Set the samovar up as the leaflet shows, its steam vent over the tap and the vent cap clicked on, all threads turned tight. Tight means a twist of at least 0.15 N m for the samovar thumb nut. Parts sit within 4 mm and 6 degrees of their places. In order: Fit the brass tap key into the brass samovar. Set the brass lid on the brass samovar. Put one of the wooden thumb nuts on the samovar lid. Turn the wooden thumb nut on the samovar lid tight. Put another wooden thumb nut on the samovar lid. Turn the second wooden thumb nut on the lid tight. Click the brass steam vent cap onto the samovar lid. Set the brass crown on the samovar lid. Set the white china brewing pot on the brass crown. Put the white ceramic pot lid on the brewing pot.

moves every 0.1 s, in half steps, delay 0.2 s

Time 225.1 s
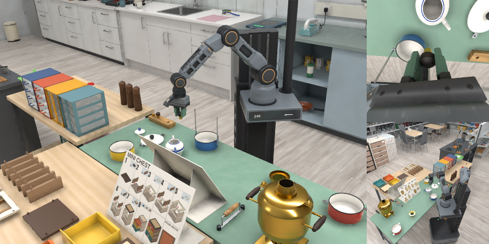C527 R484718693500600500412500548026e549619710

B564503544
B560503542
B555502538
B549502532
B542502529
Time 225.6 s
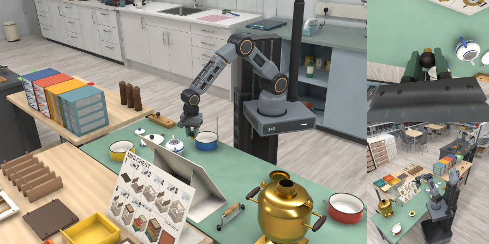C527 R499718638500600500405500532026e560619668

B535501525
B528501518
R498498503 B520501512
R498500503 B511501507
hold
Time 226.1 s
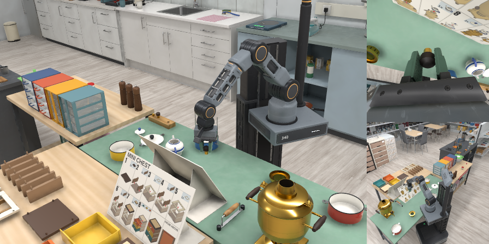C527 R512718609500600500403500522026e569619647

hold
hold
hold
R504496495500494500500 B500500500
R508492486500486500500
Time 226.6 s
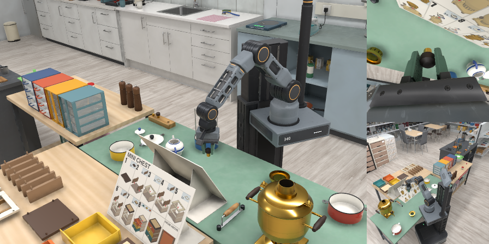C527 R512718608500600500402500522026e569619646

R514486476500476500500
R519482469500468500500
R522480466500464500500
R523480465500462500500
R523480465500462500500
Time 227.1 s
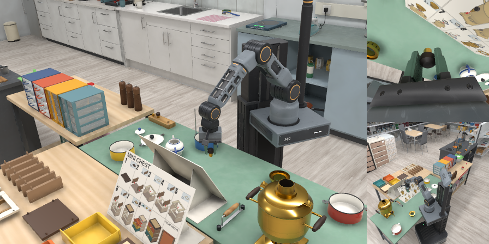C527 R516715602500600500400500501026e572618644

R523480465500464500500
R523482465500464500500
R521482463498462499500
R523482465498462499500
R523484465500464500500
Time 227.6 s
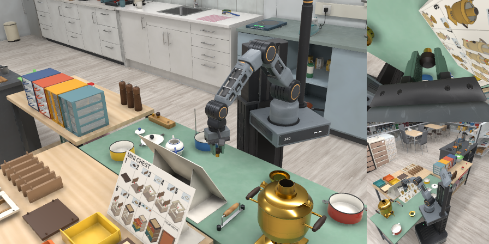C527 R522709592500600500406500466026e575618641

R523484462500464500500
R524484463500462500500
R524484463500462500500
R524486463500464500500
R523486462500464500500
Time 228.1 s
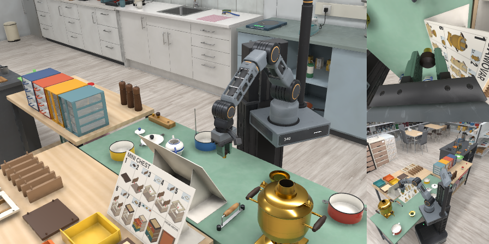C527 R528705582500600500425500434026e579618638

R523488465500464500500
R524488463498462499500
R524488463498462499500
R524488463500464500500
R524488463500464500500
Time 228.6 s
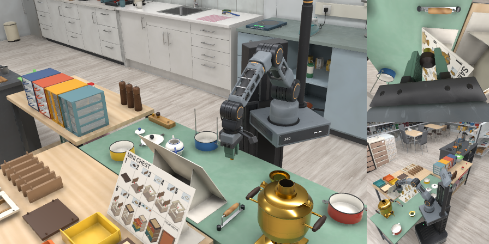C527 R534701571501600500453500412026e581620633

R525490461500464500500
R523490462499464502500
R524492463500462500500
R524492463500462500500
R524492460498464499500
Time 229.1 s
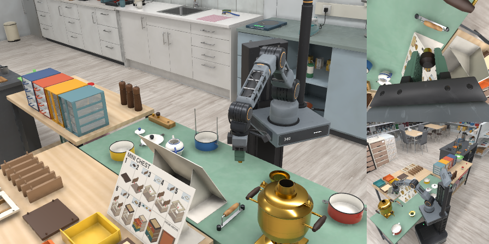C527 R541698561500600500487500401026e583623628

R525494461498464499500
R524494463500464500500
R525494461500462500500
R525496461500462500500
R525498461500464500500
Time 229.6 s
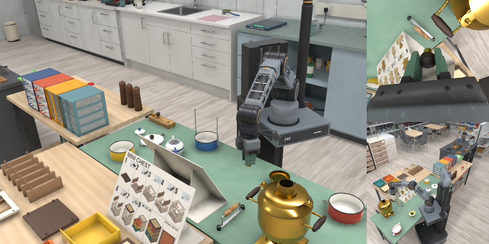C527 R548696549500600500526500404026e585628622

R524498460500464500500
R524498463498464499500
R524498463497464500500
R523500465499466502500
R518500471500472500500
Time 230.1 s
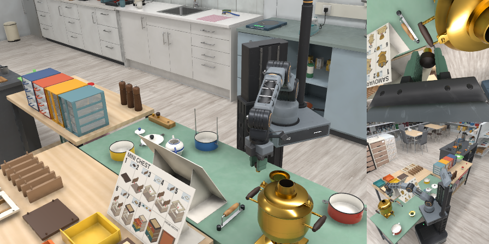C527 R554695539501600500555500417026e587635615

R512500482500482500500
R506500492500492500500
hold
hold
hold
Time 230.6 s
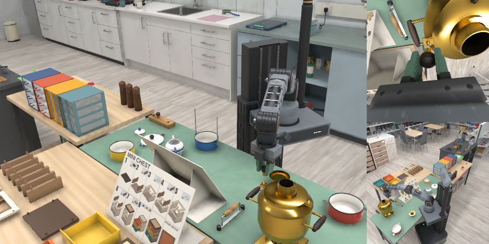C527 R558695533500600500570500429026e588640612

hold
hold
R498514499
R497528498
R497532498
R498526499
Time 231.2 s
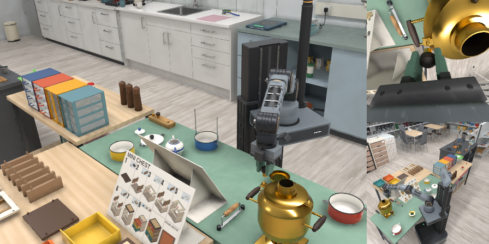C527 R558697533500600500570500428026e588641611

R500522500
R502518501
R500510500
hold
hold
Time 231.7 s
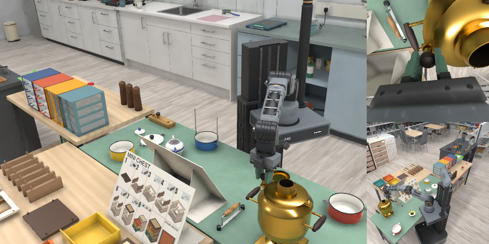C527 R557704533500600500570500428026e588643611

R500504500500544500500
R500504500500588500500
R500504500500604500500
R500504500500606500500
R501504498500606500500
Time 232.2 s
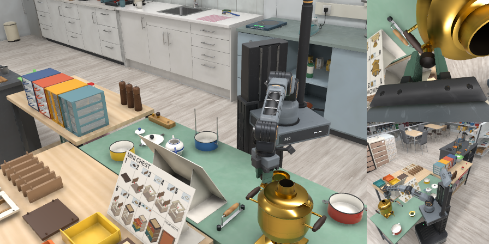C527 R557704533500600500525500403026e587643611

R501504498500606500500
R501504498500608500500
R501504498500608500500
R500504497500606500500
R500504497500604500500
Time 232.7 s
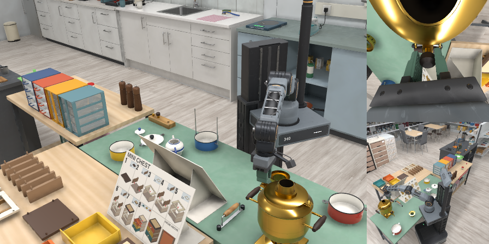C527 R557704533500600500431500428026e587643611

R500504497500606500500
R500504497500608500500
R500504497499606502500
R498504496500606500500
R498504496500606500500
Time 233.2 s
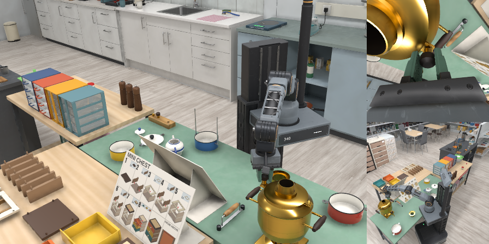C527 R557704533500600500402500520026e588642611

R498504496499606502500
R498504496499606502500
R497504498500606500500
R497504498500606500500
R497504498500606500500
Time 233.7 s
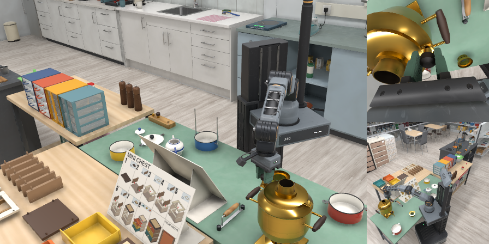C527 R558704533500600500464500593026e588642611

R497504498500606500500
R497504498500608500500
R496504499500606500500
R497504500500606500500
R497504500502606501500
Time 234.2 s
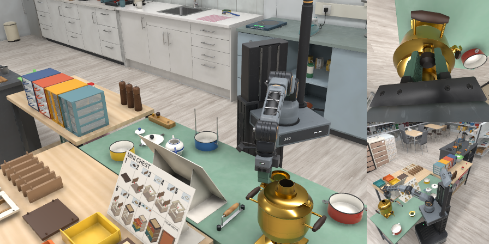C527 R558704533500600500560500580026e588642611

R497504500502606501510
R497504500500606500508
R497504500500590500500
R500502500500514500500
R502498501500432500500
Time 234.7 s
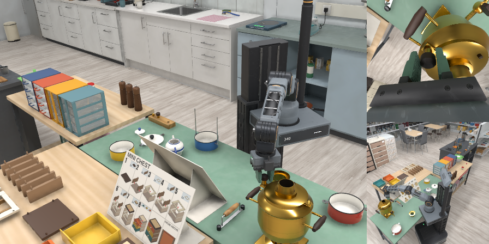C527 R557704533500600500600500496036e587643611

R500498500500396500500
R500500500502392501500
R500500500502392501500
R500500500500392500500
R500500500500390500500
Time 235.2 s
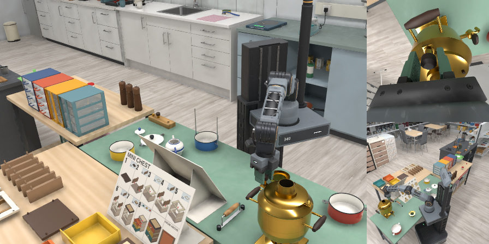C527 R557704533500600500568500573034e588643611

R500500500500390500500
R500500500500392500500
R500500500500392500500
R500500500501392498500
R500500500501392498500
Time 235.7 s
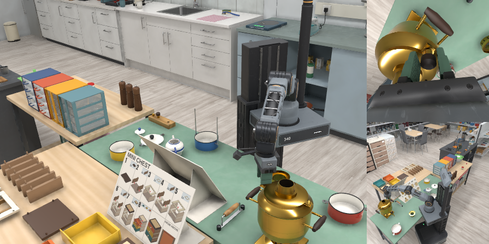C527 R557704533500600500470500595034e588642611

R500500500500392500500
R500500500500390500500
R500500500500392500500
R500500500500392500500
R500500500500390500500
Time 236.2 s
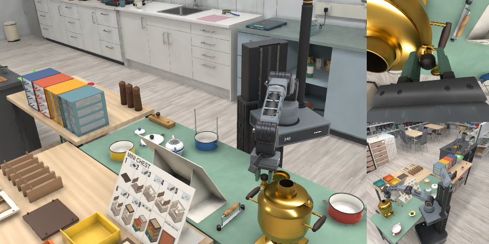C527 R557704533500600500403500522034e587643611

R502500501500392500500
R500500500500392500500
R500498500500392500500
R500500500500392500500
R500500500500392500500
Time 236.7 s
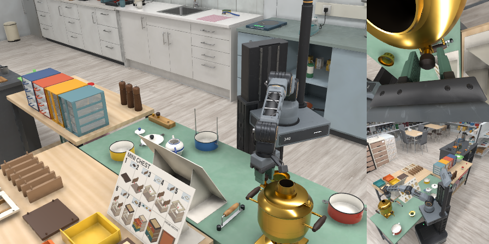C527 R557704533500600500432500427034e587643611

R500500500500392500500
R500500500500390500500
R500500500500392500500
R500500500500392500485
R500500500500392500500
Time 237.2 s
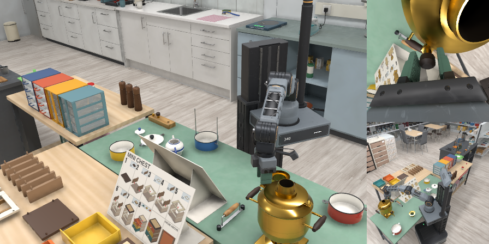C527 R557704533500600500530500405034e587643611

R500500500500398500500
R500500500500438500500
R500500500500480500500
hold
hold
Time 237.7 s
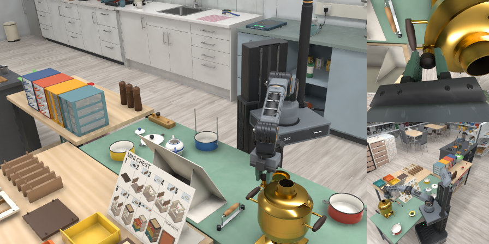C527 R557704533500600500584500446027e588643611

R500500500500500500490
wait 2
R500500500500546500500
R500500500500594500500
R500500500500608500500
R500500500500608500500
R500500500500608500500
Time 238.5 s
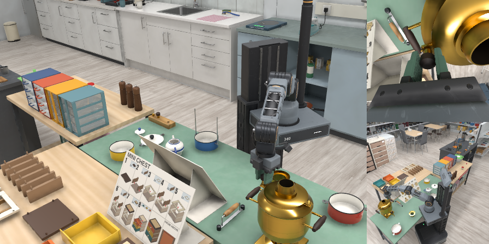C527 R557704533500600501542500409027e587643610

R501500498499608502500
R501500498499608502500
R501500498500610500500
R500500497500608500500
R500500497499608502500
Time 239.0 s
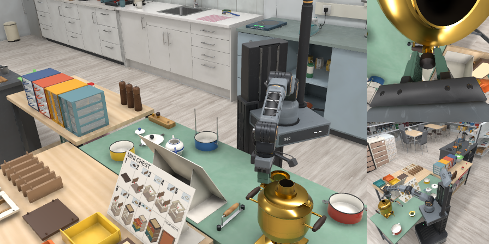C527 R557704533500600501442501418027e587643611

R500500497499608502500
R500500497499608502500
R500500497499610502500
R498500496500608500500
R498500496500608500500
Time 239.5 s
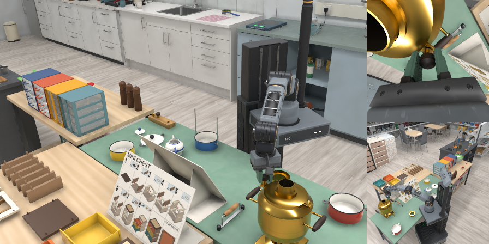C527 R557704533500600500400500509027e587642611

R498500496499608502500
R498500496499610502500
R497500498500610500500
R497500498500608500500
R497500498502608501500
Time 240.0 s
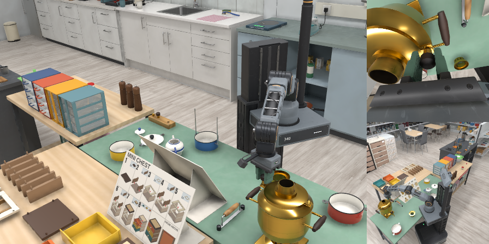C527 R558704533500600500457500590027e588642611

R497500498502608501500
R497500498500608500500
R497500500500610500500
R497500500502610501500
R497500500502608501500
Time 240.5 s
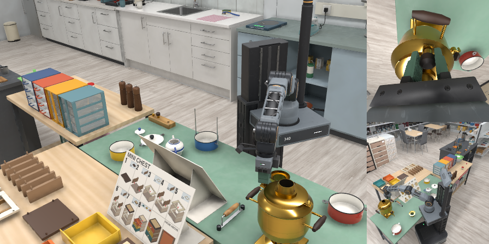C527 R558705533500600500557500582027e588642611

R497500500500608500510
R497500500500610500507
R497500500500594500500
R499500502500514500500
R500500500500432500500
